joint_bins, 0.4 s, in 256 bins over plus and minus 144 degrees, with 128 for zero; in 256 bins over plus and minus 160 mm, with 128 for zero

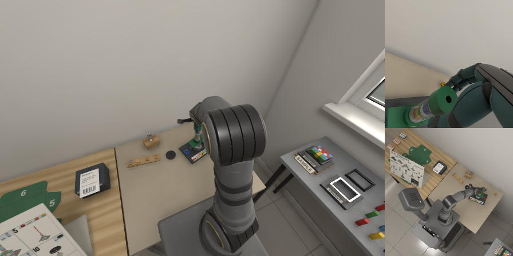R joints -9 10 -22 123 -32 13 49, 485 -109 182, 3 1 -100, 85 -52 2, 49, tips 12 8 105, 17 70 105, 3 70 106. Torso joints 578. Base. Camera 12 127 749, 62 -27 -74, -40 -92 0

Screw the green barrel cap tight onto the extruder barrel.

169 130 165 127 168 129 67 156 128 128 128 128 128 128 128 128 128 128 128 128 128
